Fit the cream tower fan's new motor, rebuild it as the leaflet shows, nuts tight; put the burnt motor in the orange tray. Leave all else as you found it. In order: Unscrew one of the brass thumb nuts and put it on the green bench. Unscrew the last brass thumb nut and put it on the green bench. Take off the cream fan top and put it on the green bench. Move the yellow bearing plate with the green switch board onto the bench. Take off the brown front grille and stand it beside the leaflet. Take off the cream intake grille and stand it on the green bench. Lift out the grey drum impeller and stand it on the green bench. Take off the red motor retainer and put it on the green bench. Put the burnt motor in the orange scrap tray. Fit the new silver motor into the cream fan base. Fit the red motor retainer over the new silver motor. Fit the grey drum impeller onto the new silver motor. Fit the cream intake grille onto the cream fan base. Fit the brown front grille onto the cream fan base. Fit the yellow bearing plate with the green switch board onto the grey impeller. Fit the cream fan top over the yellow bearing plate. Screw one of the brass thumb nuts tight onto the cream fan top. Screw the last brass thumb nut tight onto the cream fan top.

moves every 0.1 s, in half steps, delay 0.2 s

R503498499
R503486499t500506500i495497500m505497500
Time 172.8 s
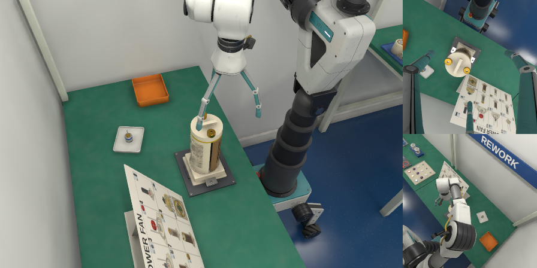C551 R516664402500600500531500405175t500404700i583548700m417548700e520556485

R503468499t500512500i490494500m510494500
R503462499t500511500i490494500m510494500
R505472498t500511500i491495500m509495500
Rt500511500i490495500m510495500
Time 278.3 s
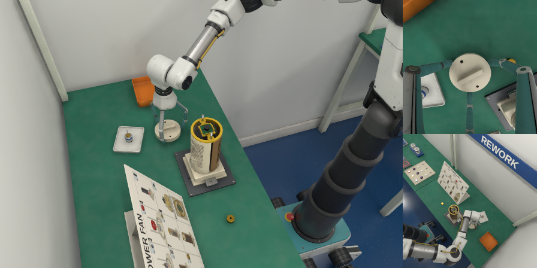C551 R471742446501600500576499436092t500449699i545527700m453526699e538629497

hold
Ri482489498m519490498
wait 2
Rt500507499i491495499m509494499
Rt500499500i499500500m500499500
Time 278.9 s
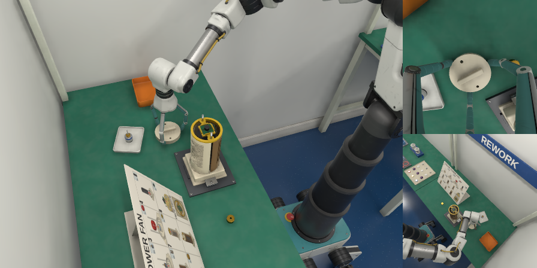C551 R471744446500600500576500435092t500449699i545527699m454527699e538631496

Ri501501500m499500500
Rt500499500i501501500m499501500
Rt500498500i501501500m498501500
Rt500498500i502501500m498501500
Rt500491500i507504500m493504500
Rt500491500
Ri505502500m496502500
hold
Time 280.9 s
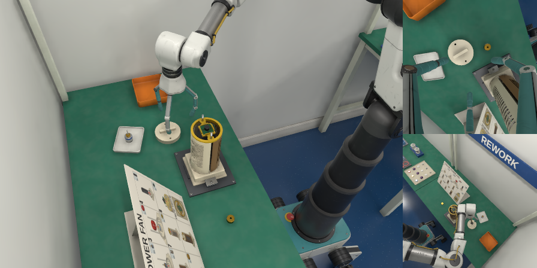C551 R480709435499600500576501435113t500437699i555532700m445531700e538617505

R548388447
R549398449
R553414446
R561436439
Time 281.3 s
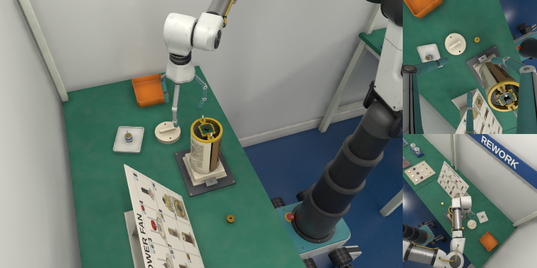C551 R487692427499600500576501435113t500437699i555532700m445531700e537612505

R570456431
R579472424
R574482428e480498467
R561488441e483500471
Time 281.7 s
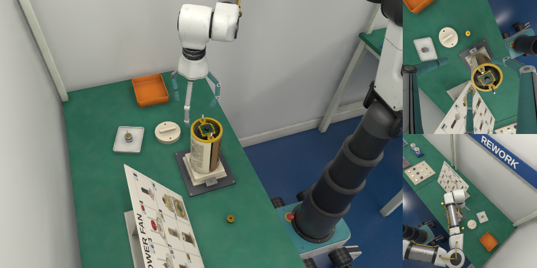C551 R497682417499600500576501435113t500437699i555532700m445531700e534610502

R542492459
hold
hold
hold
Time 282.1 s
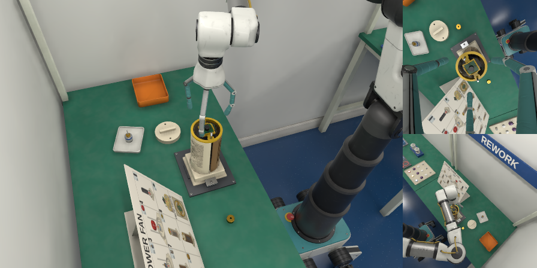C551 R506680408499600500576501435113t500437699i555532700m445531700e531610497

hold
R503512499501498498500
R503528497
R505548498501496498500
R505556498
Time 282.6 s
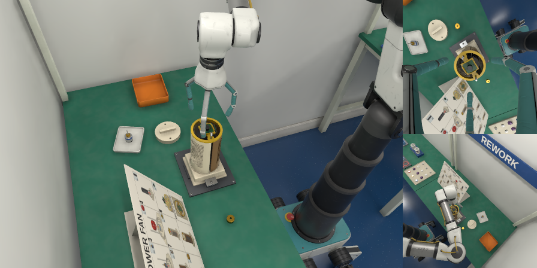C551 R506680408500600500576500436113t500437699i555532700m445531700e531610496

R504554499
R503542499
R503526499
hold
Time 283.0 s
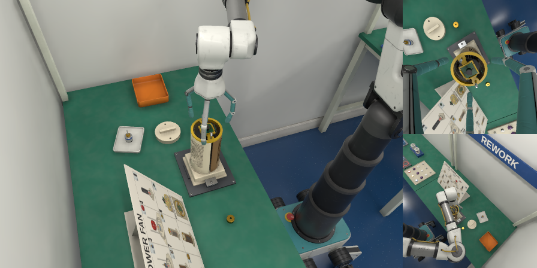C551 R507689408501600500578500437113t500437699i555532700m445531700e531614495

hold
hold
hold
Rt500506500i496497500m504498500
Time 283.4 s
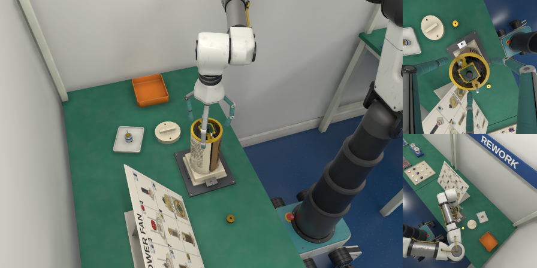C551 R507693408501600500578500437113t500437699i555532700m445531700e532616495

hold
Rt500506500i496498500m504498500
Rt500506500i495498500m504498500
Rt500506500i495498500m504498500
Rt500505500i496497500m504497500
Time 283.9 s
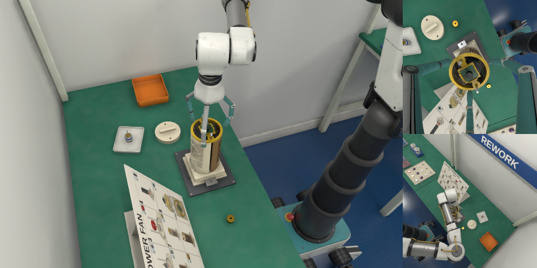C551 R507693408501600500578500437102t500444699i550529699m449529699e532616495

Rt500500501i496497500m504497500
Rt500499500i496497500m501500500
Rt500505500m504498500
Rt500511499i491496499m510495499
Rt500515499i486492499m515491499
Rt500513499i485492499m515491499
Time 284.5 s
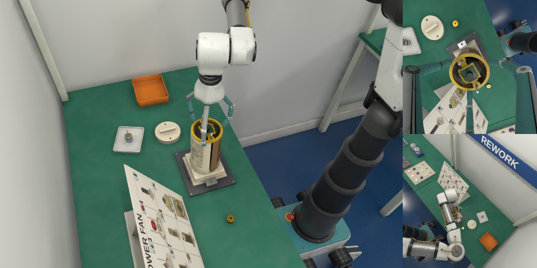C551 R507693408500600500578500437094t500447699i546526700m453527699e532616495

R504490499
R503478499
R503464499i486492499
R503454497
R503450497
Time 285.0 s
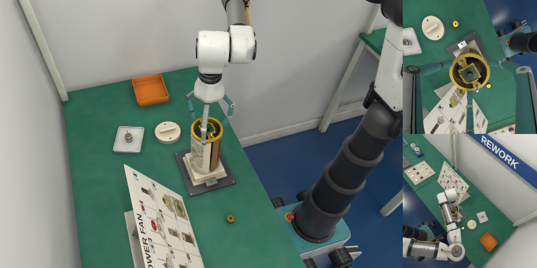C551 R507690408501600500578500437092t500448699i545526699m454527699e531615496

R503452497
R503462497
R503476499
hold
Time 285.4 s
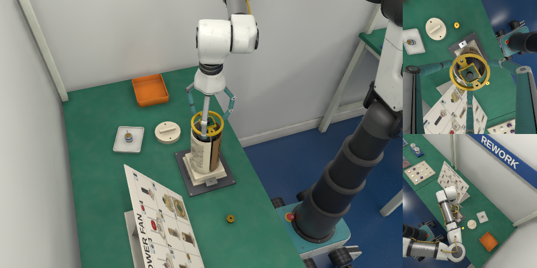C551 R507683408500600500578500437092t500448699i545526700m454527699e531613496

hold
hold
hold
R502488513
R501478534
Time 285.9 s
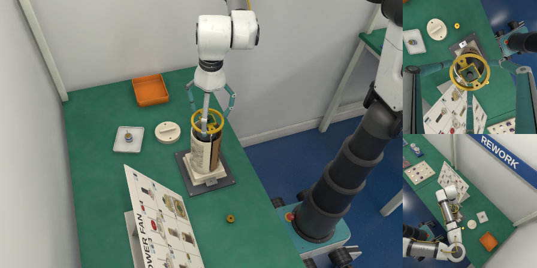C551 R507682408501600500578500437092t500448699i545526700m454527699e531611496

R497470571
R495472600
R494482616m514490499e564468596
R495496617
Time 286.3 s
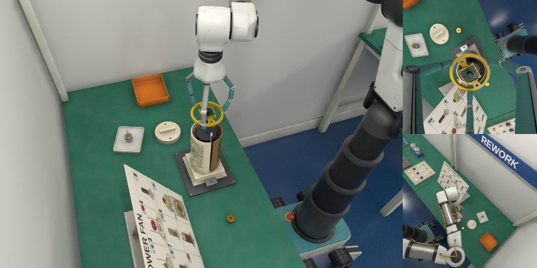C551 R506679415500600500578500437092t500448699i545526700m454527699e533610500

R497524605
R500552591
R501582583
R497598582
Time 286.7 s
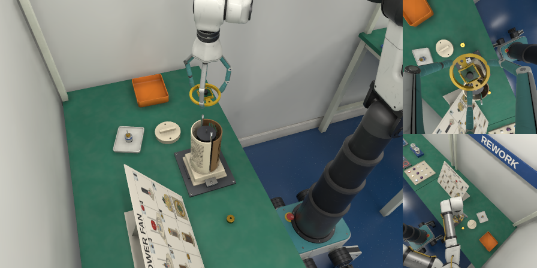C551 R505680434500600500578500437092t500448699i545526700m453527699e543605515

R498610580
R496614579
R496616579
R496616579
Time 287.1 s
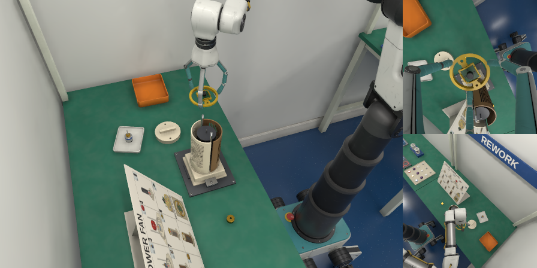C551 R504696448501600500578499437092t500448699i545526700m453527699e552608523

R496616579
R497616577
R496616579e516516508
R495616575e508518501
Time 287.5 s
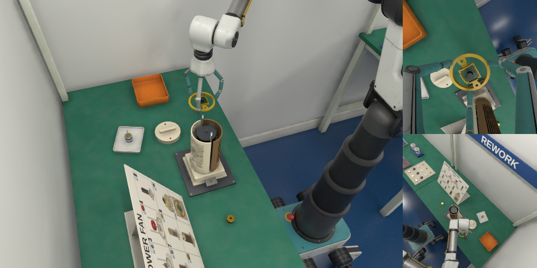C551 R503717461501600500578499437092t500448699i545526700m453527699e557611526

R497608556
R500596536
R501572515
R502550505
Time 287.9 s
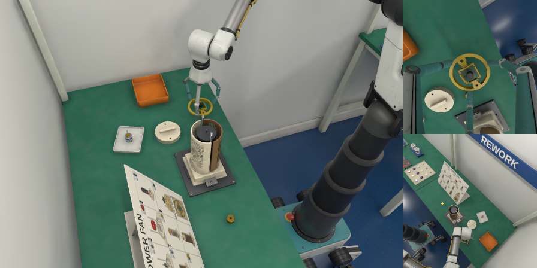C551 R502736473501600500578499437092t500448699i545526700m453527699e559614526

Ri487491499m515491499
hold
R503500499499502502500
hold
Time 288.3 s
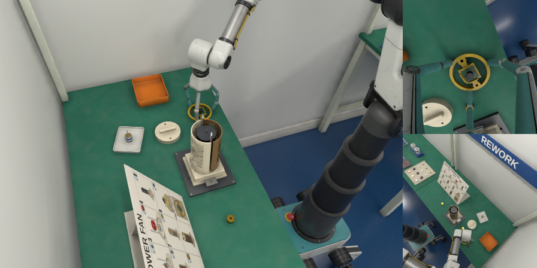C551 R502745474501600500578499437092t500448699i545526700m453527699e558619524

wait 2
Rt500506500i493496500m507495500
Rt500501500i500500501m500500501
Rt500499500i501500500m499500500
Rt500498500i501500500m499501500
Rt500498500i502501500m498501500
Rt500497500i502501500m498501500
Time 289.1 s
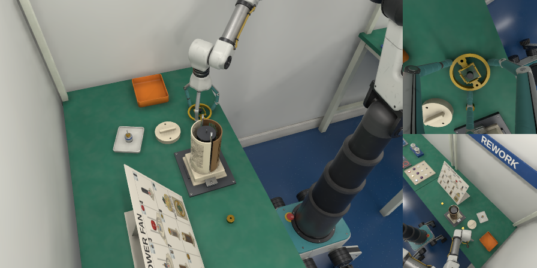C551 R501745475500600500577500436097t500446699i547527700m451528700e558619524

Rt500492500i508505500m493504500
Rt500492500i510506499
Ri509506499
Ri503502500m499500500
R503488499i499499500
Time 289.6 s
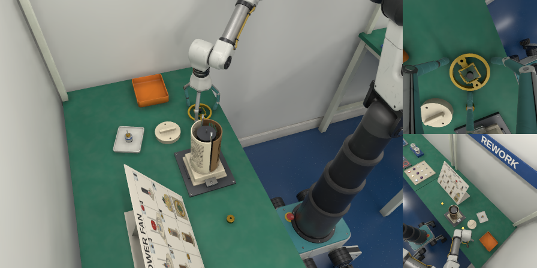C551 R501745474500600500577500436115t500437699i557533699m445532700e558619524

R503470499
R505448493500506500500i498499500
R508428482500516500500
R514412465500536500500
